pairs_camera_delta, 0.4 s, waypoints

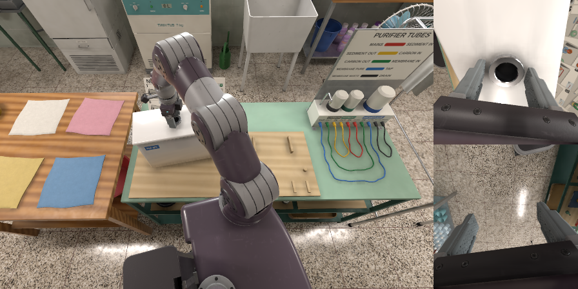R 418 517 332, 0 50 86, -24 -84 49, 94. L -182 -111 880, 1 50 87, 13 -86 49, 63. Base. Head 76 60. Camera 998, 0 -50 -86

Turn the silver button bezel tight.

R: position x=+0 y=+0 z=+0 rotation rx=+0.1 ry=+0.0 rz=+0.0 | L: position x=+0 y=+0 z=+0 rotation rx=-0.5 ry=-23.2 rz=-40.1 | base forward=+0 left=+0 turn_left=+0.0
